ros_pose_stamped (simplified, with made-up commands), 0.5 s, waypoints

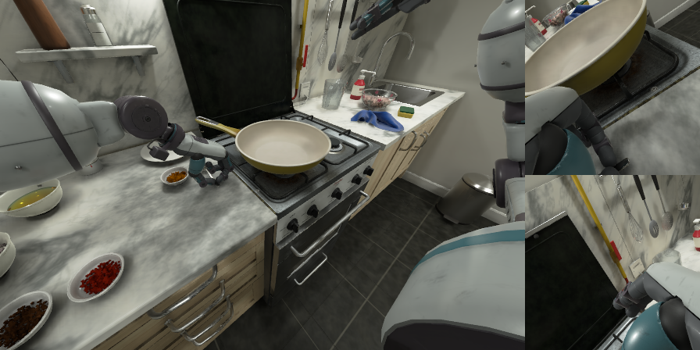R 556 -601 373, 64 51 -57, 58 -81 -6, 119, tips 21 -14 152, 30 130 154, 6 130 155. L 648 -180 5, -1 1 -100, 0 100 1, 0, tips 24 -46 133, 28 -67 135, 9 -54 85. Camera 245 -52 362, 61 -47 -64, -61 -79 0
right_pose: {position: {x: 0.5555, y: -0.6012, z: 0.3726}, orientation: {x: -0.848, y: -0.259, z: -0.431, w: 0.170}}
right_gripper: {position: 0.1190}
right_thumb: {thumb_x: 0.0213, thumb_y: -0.0135, thumb_z: 0.1519}
right_index: {index_x: 0.0300, index_y: 0.1295, index_z: 0.1536}
right_middle: {middle_x: 0.0057, middle_y: 0.1302, middle_z: 0.1545}
left_pose: {position: {x: 0.6483, y: -0.1804, z: 0.0045}, orientation: {x: -0.001, y: -1.000, z: -0.003, w: 0.003}}
left_gripper: {position: 0.0000}
left_thumb: {thumb_x: 0.0244, thumb_y: -0.0458, thumb_z: 0.1331}
left_index: {index_x: 0.0280, index_y: -0.0672, index_z: 0.1351}
left_middle: {middle_x: 0.0090, middle_y: -0.0542, middle_z: 0.0851}

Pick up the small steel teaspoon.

right_pose: {position: {x: 0.5553, y: -0.6012, z: 0.3724}, orientation: {x: -0.848, y: -0.258, z: -0.431, w: 0.170}}
left_pose: {position: {x: 0.6438, y: -0.1541, z: 0.0712}, orientation: {x: -0.037, y: -0.995, z: -0.006, w: 0.096}}
left_gripper: {position: 0.0004}
left_thumb: {thumb_x: 0.0244, thumb_y: -0.0488, thumb_z: 0.1321}
left_index: {index_x: 0.0280, index_y: -0.0642, index_z: 0.1341}
left_middle: {middle_x: 0.0093, middle_y: -0.0544, middle_z: 0.0836}
